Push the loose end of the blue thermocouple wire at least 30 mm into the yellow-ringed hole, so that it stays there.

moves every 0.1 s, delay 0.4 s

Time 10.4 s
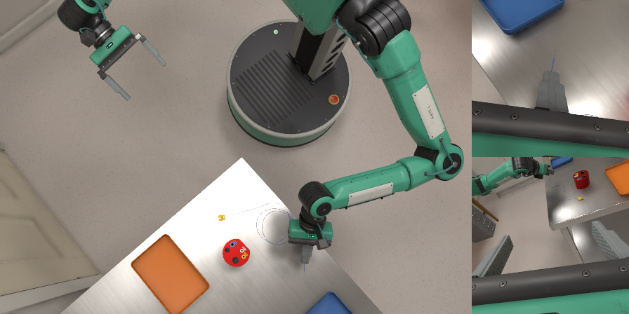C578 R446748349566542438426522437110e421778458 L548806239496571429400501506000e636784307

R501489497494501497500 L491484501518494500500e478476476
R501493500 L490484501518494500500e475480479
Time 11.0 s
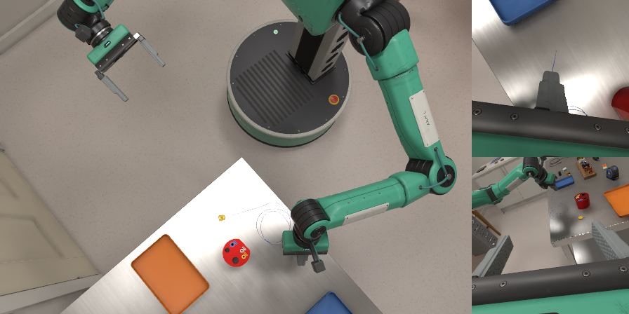C578 R446741345567529432426519435110e423781455 L543797238503590457400501495000e624773294

L485489502518494503500e473488488
L484491503518494503500e475488490
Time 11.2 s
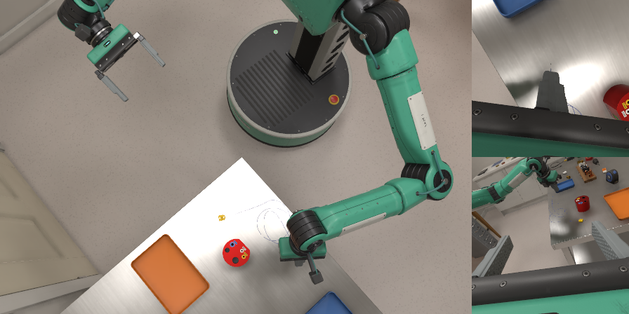C578 R446741345567528431426519435110e423781456 L540795238504595469400501490000e619770290

L483492503518494503500e473487490
L482493503517494504500e476488492
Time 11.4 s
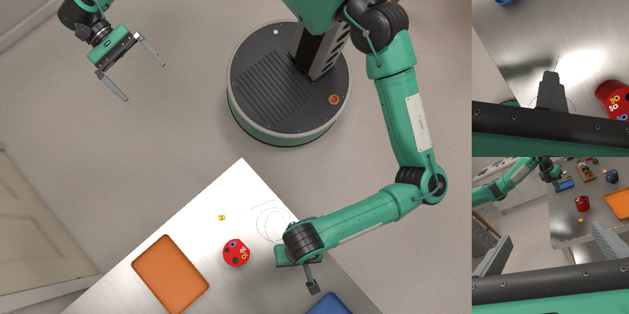C578 R446741345567528431426519435110e423781456 L536792239503599486401501485000e613767287

L482493503517493504500e477488493
L482494503517493505500e477487493
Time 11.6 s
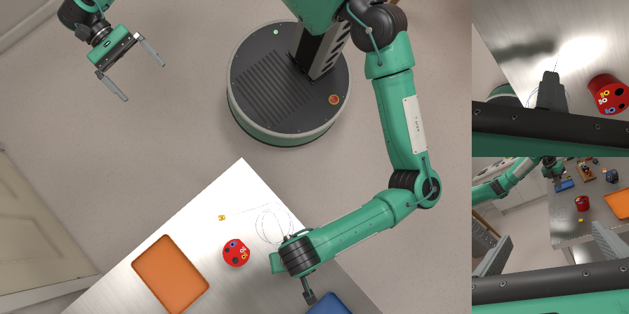C578 R446741345567528431426519435110e423781456 L533790239501600500402501481000e608764285

L482495503517494505500e478488495
L482497504517494506500e479491496
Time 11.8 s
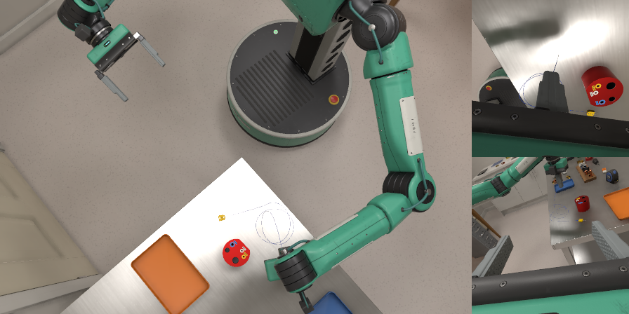C578 R446741345567528431426519435110e423781456 L529789239498599513403501476000e604761283

L482498504517494506500e479490496
L483498503517493506500e479491497
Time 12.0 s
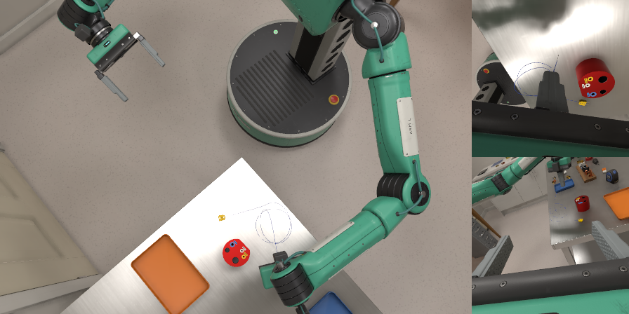C578 R446741345567528431426519435110e423781456 L526788239495597523404501473000e599758282

L483498503516493506500e477496498
L484500504516493507500
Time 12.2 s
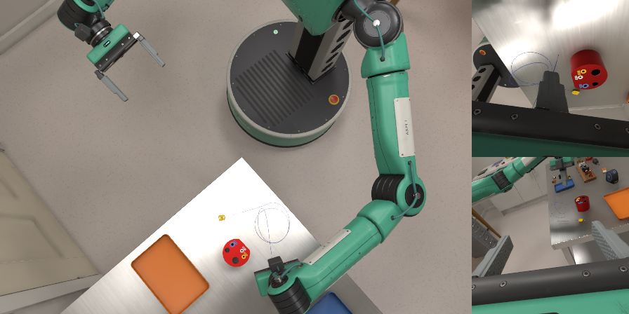C578 R446741345567528431426519435110e423781456 L521788240488592537405501468000e595756281

L484501504516494507500
L485502504516494508500
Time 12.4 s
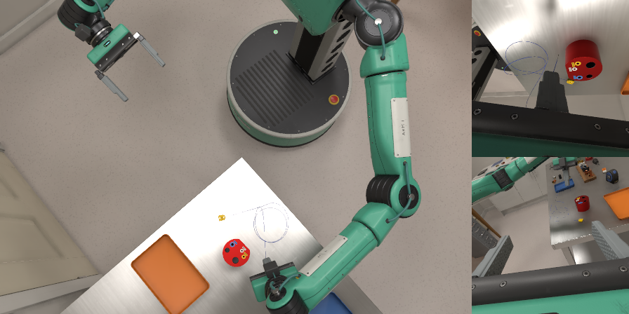C578 R446741345567528431426519435110e423781456 L518787240484588546406501465000e592754280

L485502504516494508500
L488503504514495507500
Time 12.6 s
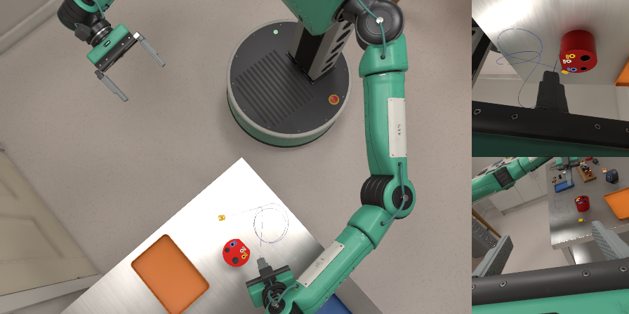C578 R446741345567528431426519435110e423781456 L514787240477581555408501460000e588754280

L491502504510496506500
L495501503507497504500
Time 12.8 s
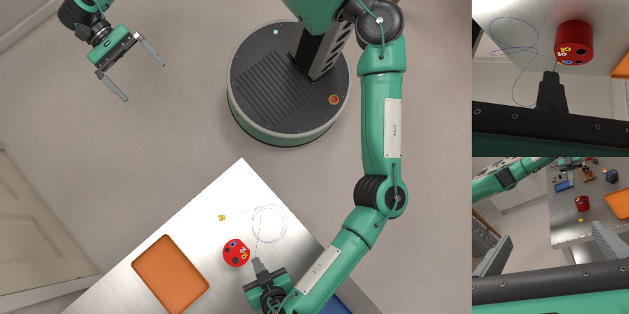C578 R446741345567528431426519435110e423781456 L511788241470572563410501456000e583756280

L497500503505498502500
L499499502502499501500
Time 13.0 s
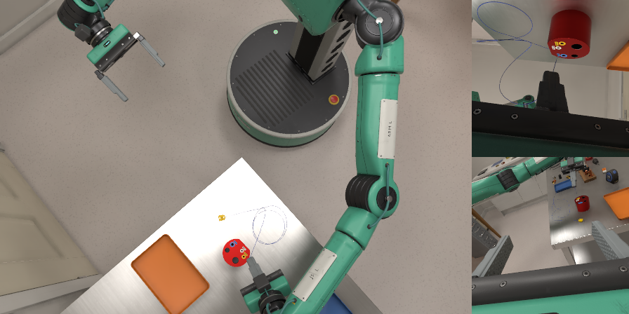C578 R446741345567528431426519435110e423781456 L507789241462560571412501452000e579758281

hold
hold
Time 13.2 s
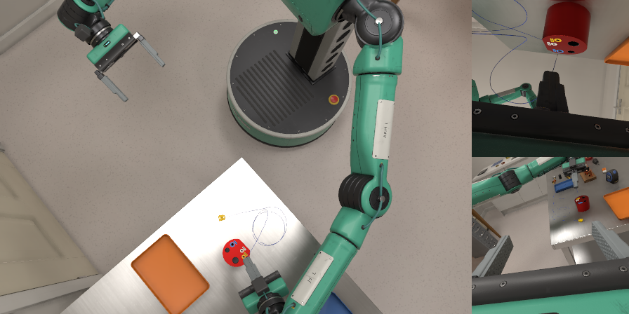C578 R446741345567528431426519435110e423781456 L506789241459556572413501450000e578759281

hold
hold
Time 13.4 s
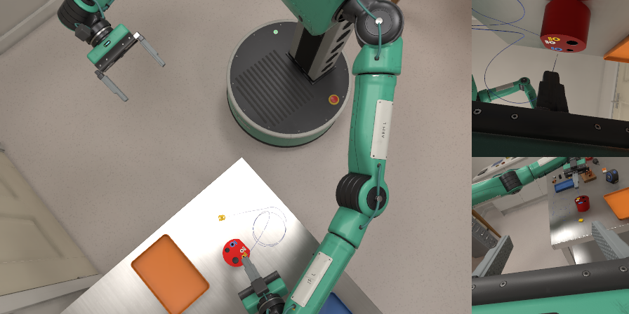C578 R446741345567528431426519435110e423781456 L506790241458553574414502449000e577759281

hold
R501498503 L501498503
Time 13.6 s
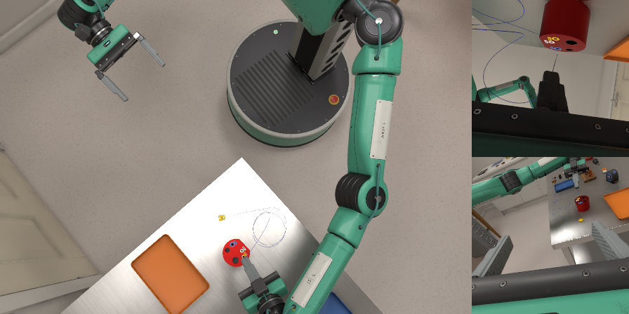C578 R446741345567528431426519435110e423781456 L506790241458553574414501449000e577759281

hold
L501499503
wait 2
L500498502
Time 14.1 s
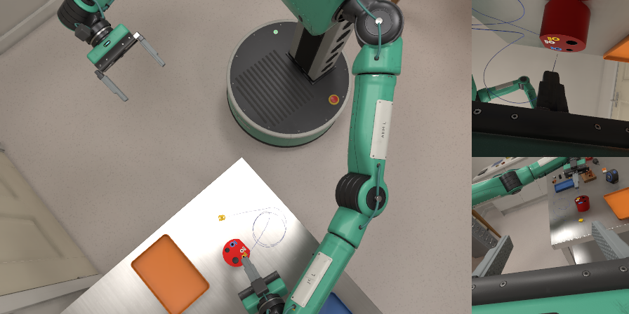C578 R446741346567528431426519435110e423781456 L506790241458553574414501449000e577760281

hold
hold
